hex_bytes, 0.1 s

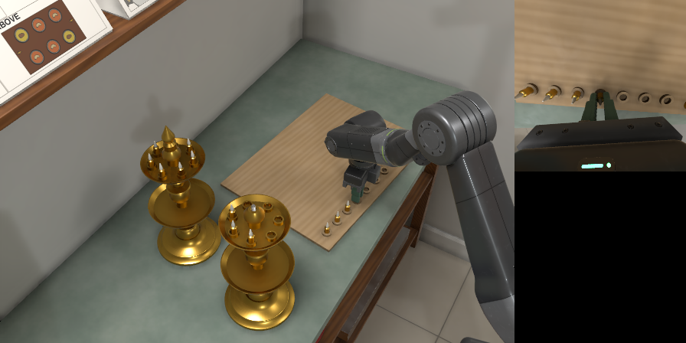R 216 1078 959, 0 100 0, 50 0 87, 12. Base. Camera 1912, -3 72 70, 100 4 0

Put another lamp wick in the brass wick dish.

8057FF7C1800800800FFF800800800
